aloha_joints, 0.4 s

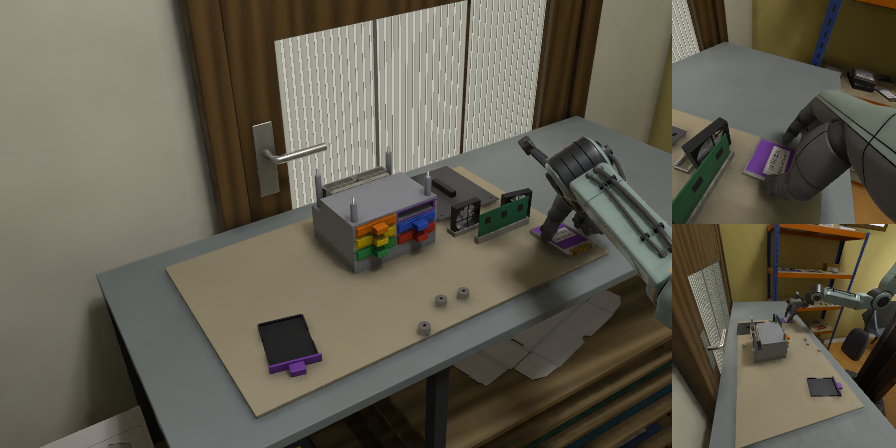R joints 4 12 86 -33 -68 88, 681 -131 35, 42 7 -91, 19 -98 1, 35, tips 20 19 149, 19 94 150, 8 52 90, -13 49 80. Torso joints 787. Base. Camera -113 491 654, 82 -22 -53, -29 -95 -6
[0.066, 0.211, 1.503, -0.571, -1.185, 1.534, 0.30, 0.020, 0.019, 0.149, 0.019, 0.094, 0.150, 0.008, 0.052, 0.090, -0.013, 0.049, 0.080, 0.787, 0.000, 0.000, 0.000]

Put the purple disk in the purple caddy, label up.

[0.066, 0.211, 1.489, -0.575, -1.174, 1.543, 0.30, 0.019, 0.020, 0.149, 0.019, 0.092, 0.150, 0.008, 0.052, 0.089, -0.013, 0.049, 0.080, 0.787, 0.000, 0.000, 0.000]
